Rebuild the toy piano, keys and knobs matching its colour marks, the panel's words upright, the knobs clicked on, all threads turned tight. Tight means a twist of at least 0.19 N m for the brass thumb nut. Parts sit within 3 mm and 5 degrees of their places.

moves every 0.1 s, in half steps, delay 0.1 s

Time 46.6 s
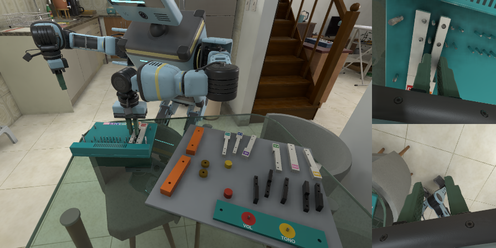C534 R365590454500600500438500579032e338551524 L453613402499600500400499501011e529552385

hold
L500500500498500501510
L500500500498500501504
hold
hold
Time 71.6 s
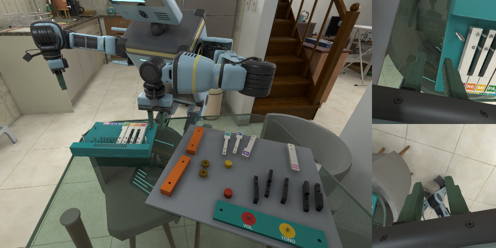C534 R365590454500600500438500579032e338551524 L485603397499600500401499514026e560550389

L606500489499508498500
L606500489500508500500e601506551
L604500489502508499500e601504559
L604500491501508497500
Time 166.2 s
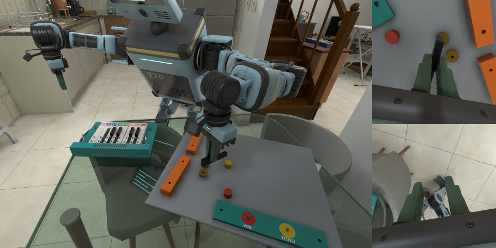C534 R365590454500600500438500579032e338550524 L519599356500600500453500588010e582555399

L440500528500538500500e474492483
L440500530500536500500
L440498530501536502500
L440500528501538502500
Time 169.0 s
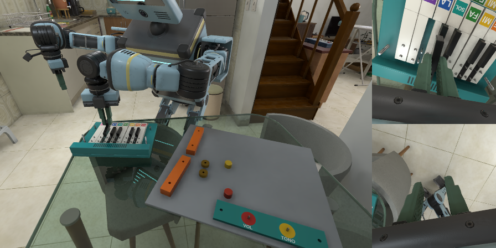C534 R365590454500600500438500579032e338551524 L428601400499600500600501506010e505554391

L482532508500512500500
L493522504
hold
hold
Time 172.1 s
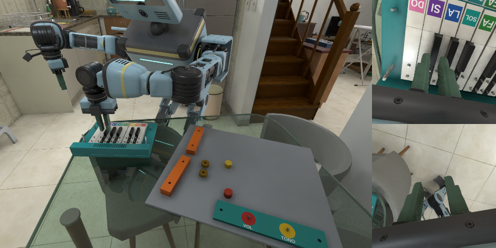C534 R365590454500600500438500579032e338551524 L430606402499600499600501498014e505557391

L582472494500508500500
L597488496502510499500
L604498496502510499500
L604500496502510499500e603496487
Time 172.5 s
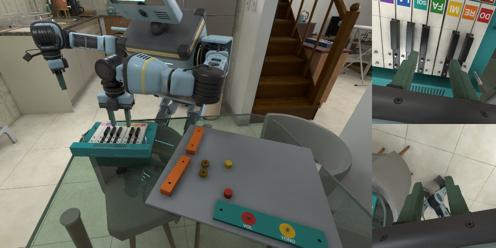C534 R365590454500600500438500579032e338551524 L451603400499600499600501491048e524556386

L606500495501510497500e601496494
L606500497501510497500
L604502497502510499500
L604502496502510499500
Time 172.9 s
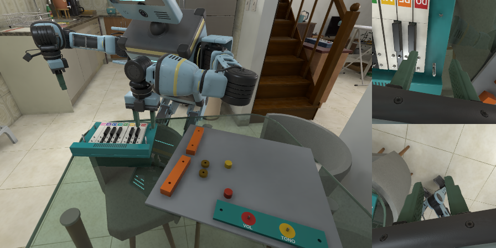C534 R365590454500600500438500579032e338551524 L474603399499600500599501484048e547556386

L604500496501510497500
L604500496499510498500
L602502496500510500500e606498541
L597504496502510499500e600498547
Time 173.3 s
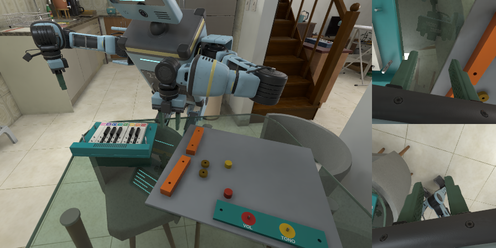C534 R365590454500600500438500579032e338551524 L497603398499600500597501476048e571557393

L589508496501510497500e588500549
L578514495499508498500e575506549
L556522498
L534526500502502499500
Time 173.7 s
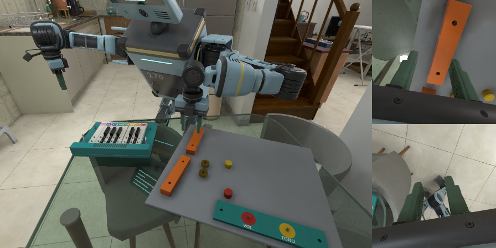C534 R365590454500600500438500579032e338550524 L511606397500600500596500472048e588558403

L514518498
hold
hold
hold
L500512500
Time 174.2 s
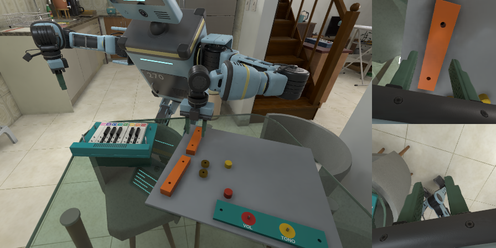C534 R365590454500600500438500579032e338550524 L513609397500600500596500471048e589559404

L502526499
L503530501
L503526501
L500516500
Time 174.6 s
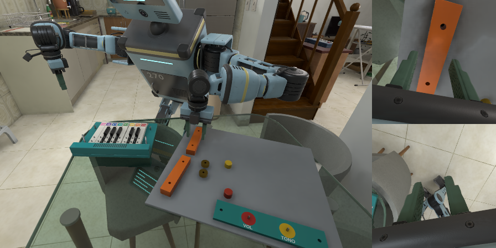C534 R365590454500600500438500579032e338550524 L513614397500600500596500471048e590561405

L500506500
hold
L500498500500500500476
hold
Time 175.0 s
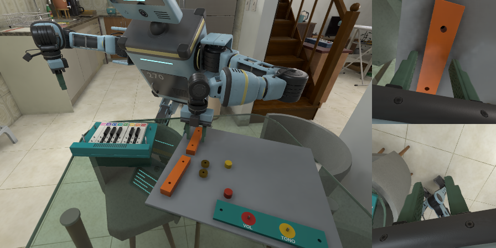C534 R365590454500600500438500579032e338550524 L513615397500600500596500471043e590561405

L500500500
hold
hold
hold
L500484500500500500490
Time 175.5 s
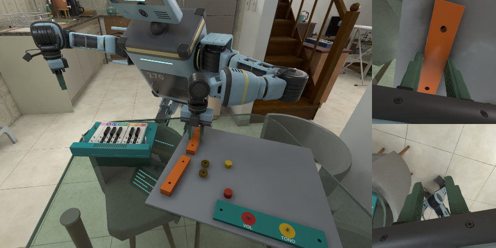C534 R365590454500600500438500579032e338550524 L513615397500600501596500471032e590561405

L497466499
L487446500500498500500
L472434503500496500500
L445446505500490500500e445476459
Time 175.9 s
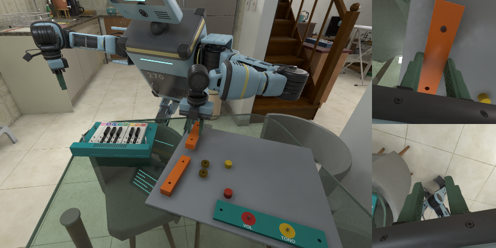C534 R365590454500600500438500579032e338550524 L510604397500600500596500473032e587558402

L418468508500486500500e419480446
L404484510500484500500e404486445
L403492511498482501500e400490453
L404498510499482503500e403494462
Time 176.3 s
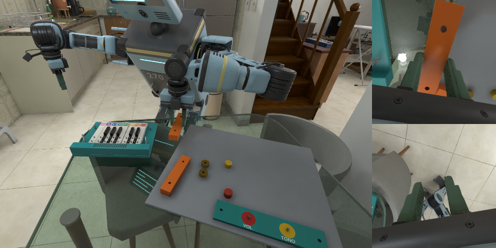C534 R365590454500600500438500579032e338551524 L491599399500600500599500485031e567554391

L406502510501484502500e404494470
L413504510501486502500
L423504508499488503500
L443510506498490501500
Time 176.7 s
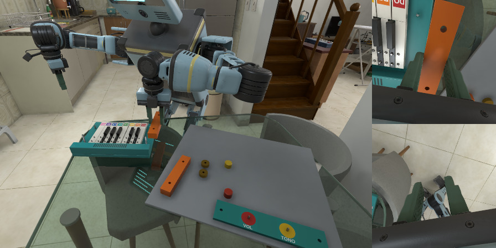C534 R365590454500600500438500579032e338551524 L471600402499600500600501496031e547554386

L463512504500494500500
L484508501
hold
hold
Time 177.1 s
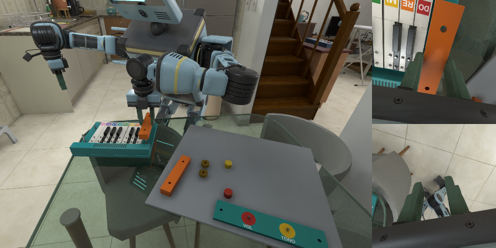C534 R365590454500600500438500579032e338551524 L467602402499600500600501499031e542554385

L500498500
hold
L500500500
L501504497
L501508497
L500510500
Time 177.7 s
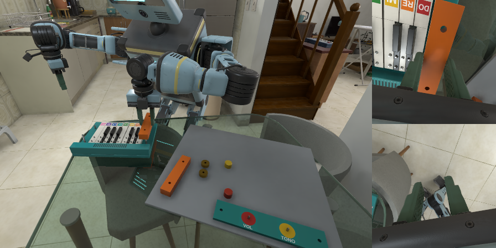C534 R365590454500600500438500579032e338551524 L467602402499600500600501498031e542555385

L500510500499500498500
L500512500
L500510500
hold
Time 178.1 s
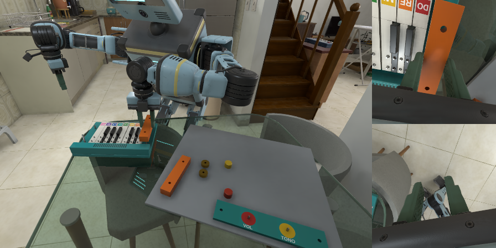C534 R365590454500600500438500579032e338551524 L467605402500600500600500498031e542556385

hold
L500500500
hold
L500506500
L500516500
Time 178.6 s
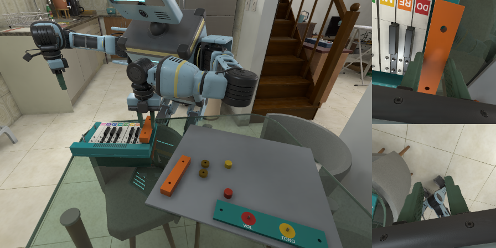C534 R365590454500600500438500579032e338551524 L467606402500600500600500498031e542556385

L500524500
L500526500
L500526500
L500520500
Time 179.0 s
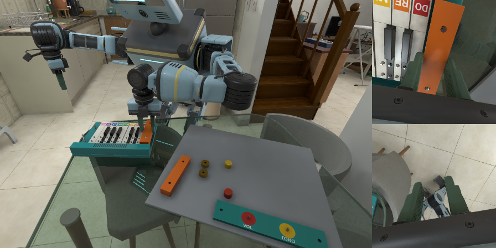C534 R365590454500600500438500579032e338551524 L467611402500600500600500498031e542560385

L500512500
hold
hold
hold
L500500500500500500510
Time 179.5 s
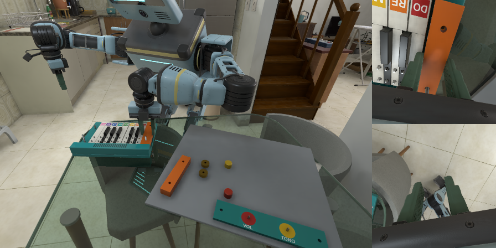C534 R365590454500600500438500579032e338551524 L467613402500600500600500498031e542561385

L500500500500500500507
hold
hold
L500490500
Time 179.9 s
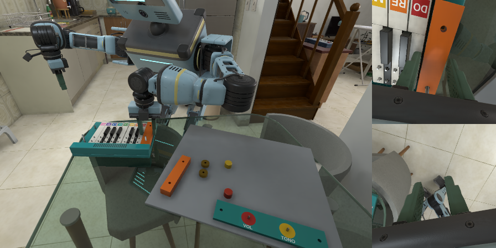C534 R365590454500600500438500579032e338551524 L467613402500600500600500498038e542561385

L500472500
L508458485500502500500
L526454458500510500500
L543464433500516500509e551480507
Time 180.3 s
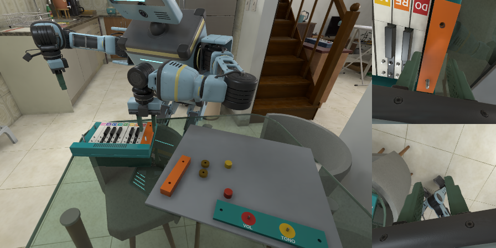C534 R365590454500600500438500579032e338551524 L468606400500600500600500497038e545557385

L552480416500520500500e560484510
L558494407500522500500
L559500405500522500500
L558502407500522500500
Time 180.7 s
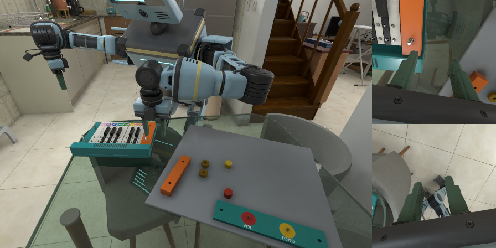C534 R365590454500600500438500579032e338551524 L479602381500600500598500482047e558555388

L557502410500522500500
L552506416500520500500
L548514421499520498500
L538520437499516498500
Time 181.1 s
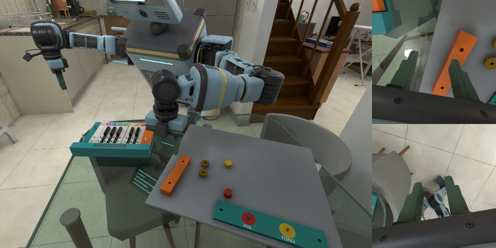C534 R365590454500600500438500579032e338551524 L493604359500600501593500464047e563557389

L525528460498510501500
L513526481
hold
hold
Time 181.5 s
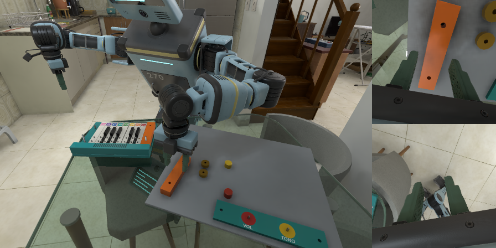C534 R365590454500600500438500579032e338551524 L496609353500600500592500460047e564559390

hold
L500500500
L500502500
L500514500
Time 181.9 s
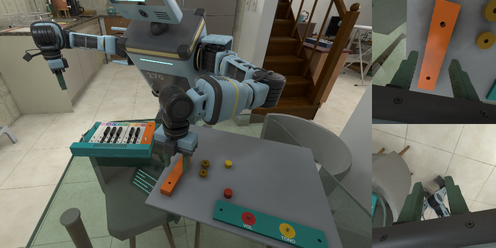C534 R365590454500600500438500579032e338551524 L496609353500600500592500460047e564559390

L501524502
L501528502
L500526500
L500514500e497500499
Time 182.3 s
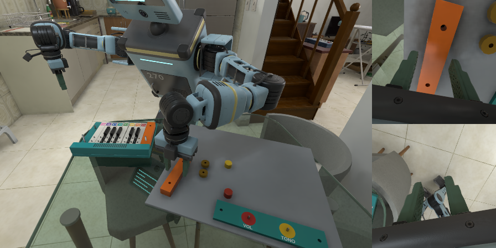C534 R365590454500600500438500579032e338551524 L496614354500600500592500460047e565561390

L500504500e497496499
Le497498499
L500500500500500500477
hold
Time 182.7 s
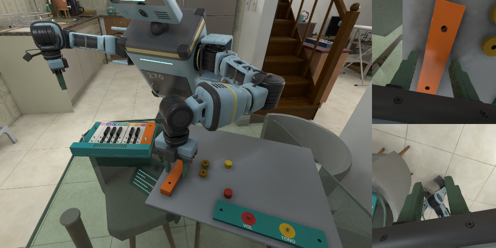C534 R365590454500600500438500579032e338551524 L496615354500600500592500460038e565561390

hold
hold
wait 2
L500482500500500500490
L498462501
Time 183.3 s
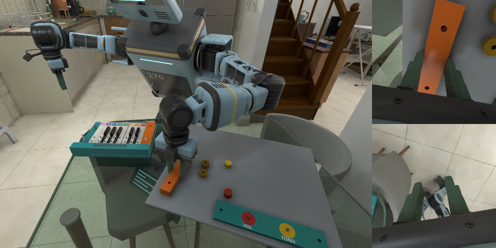C534 R365590454500600500438500579032e338551524 L496613354500600500592500460031e565560390

L484440509500498500500
L466432519502496499500
L441444532500492500500
L419470543500490500500e444480484
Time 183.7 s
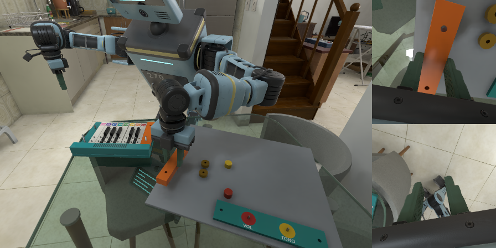C534 R365590454500600500438500579032e338551524 L489601358500600500593500464031e560555388

L409486549500488500500
L405494550500488500500
L407500551500488500500
L407500551500488500500
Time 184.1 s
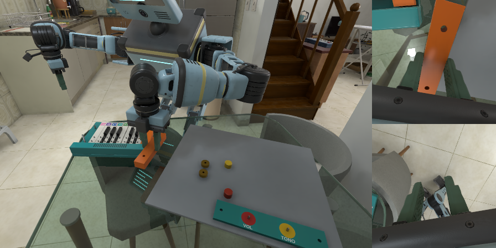C534 R365590454500600500438500579032e338551524 L469599369500600500596500472031e544554385

L407500551501488502500
L405500552501488502500
L405500550500488500500e414492507
L407500549498488501500e411488512
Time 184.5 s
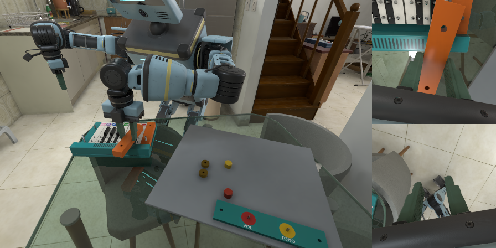C534 R365590454500600500438500579032e338551524 L451599379500600501598500480031e525553386

L407500551498488501500
L407498551501488502500
L409498549501488502500
L411500548499488503500
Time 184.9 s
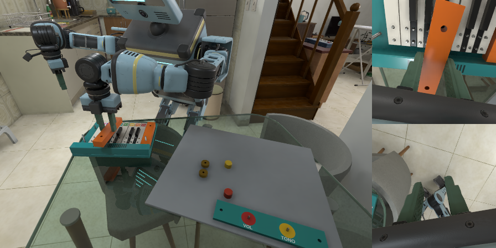C534 R365590454500600500438500579032e338551524 L430599391500600501599500489031e505552391

L414502547498488501500
L423504542500490500500
L441506532501494502500
L461508521499496503500
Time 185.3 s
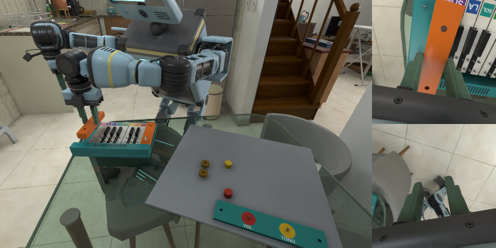C534 R365590454500600500438500579032e338551524 L411600401499600500600501498031e489552400

L482506510
L494502502
hold
hold
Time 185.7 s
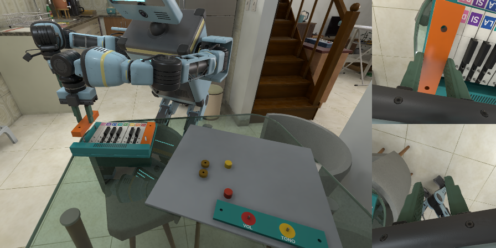C534 R365590454500600500438500579032e338551524 L409601403499600500600501499031e487552401

L501506502
L500514500500498500500
L502516499
L502512499
L500512500
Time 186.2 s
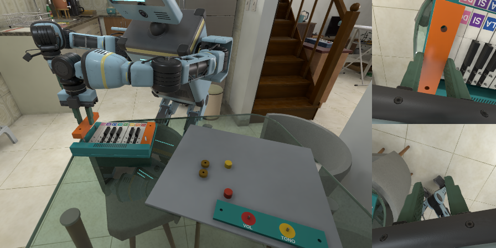C534 R365590454500600500438500579032e338551524 L409603403499600500600501500031e487554401

L500512500
L500508500
hold
hold
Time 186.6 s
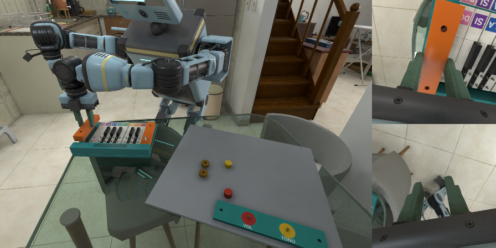C534 R365590454500600500438500579032e338551524 L409605403499600500600501500031e487555401

L498510501
L498520501
L500528500
L500528500
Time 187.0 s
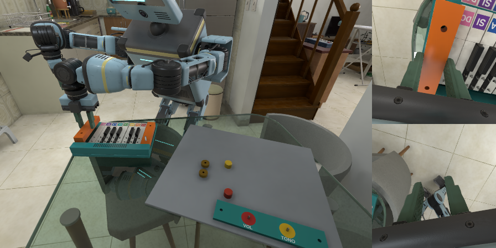C534 R365590454500600500438500579032e338551524 L409608403499600500600501500031e487557401

L500524500
L500516500
L500508500
hold
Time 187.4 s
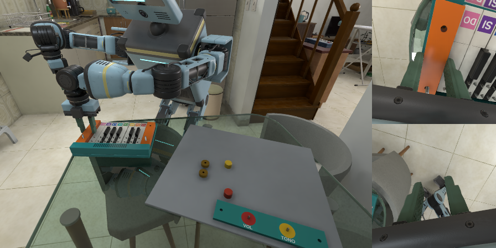C534 R365590454500600500438500579032e338551524 L409613403499600500600501500031e487559401

hold
L500500500500500500510
L500500500500500500507
hold
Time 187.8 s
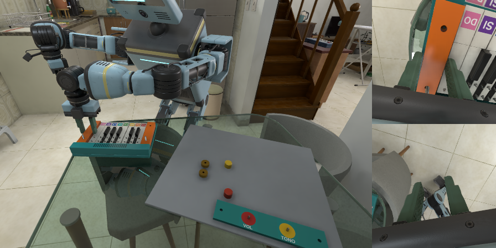C534 R365590454500600500438500579032e338551524 L409613403499600500600501500038e487559401

hold
L500498500
L500482500
L502464499500498500500
L513458494500488500500
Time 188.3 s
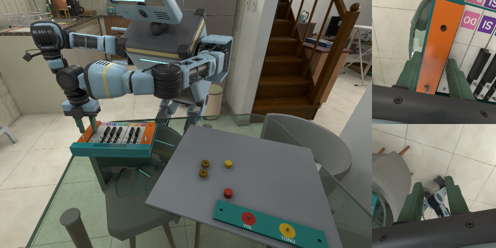C534 R365590454500600500438500579032e338551524 L409610403499600500600501500038e487557401

L526462483500478500533
L537476477502468499500
L543490476502464499500
L544498473499464498500
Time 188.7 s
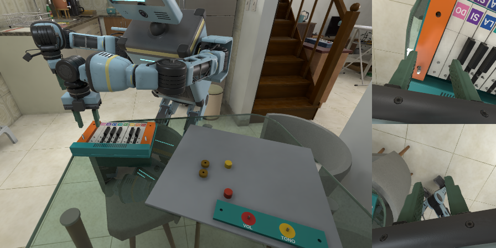C534 R365590454500600500438500579032e338551524 L416603398499600500598501522071e494554396

L544500473499464498500
L543500476500462500500
L543500476500462500500
L542500474500462500500
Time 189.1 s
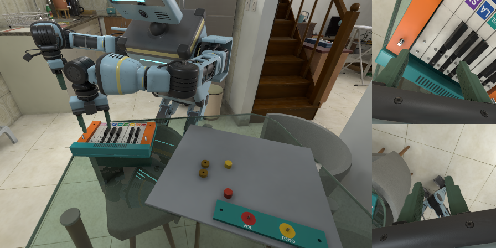C534 R365590454500600500438500579032e338551524 L425603393499600500589501546071e503554392

L544500475500464500500
L544500475500464500500
L542500474502464499500
L542500474502462499500
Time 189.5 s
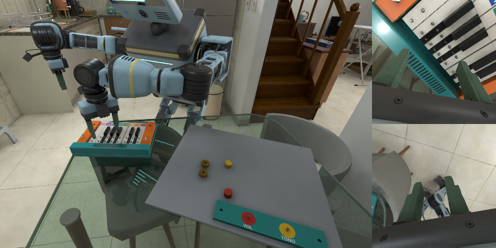C534 R365590454500600500438500579032e338551524 L434603387499600500573501569071e513555388

L543500476500462500500
L544500475500464500500
L544500475500464500500e537494492
L542500474499462498500e542492495
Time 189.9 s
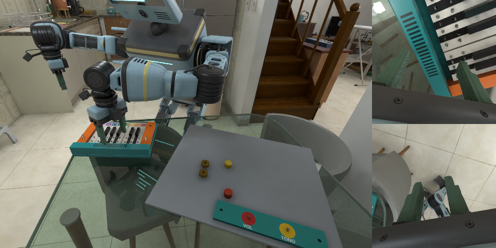C534 R365590454500600500438500579032e338551524 L445603381499600500547501588071e522554386

L542500474499462498500
L544500475502464499500
L544500475500464500500
L543502476500464500500
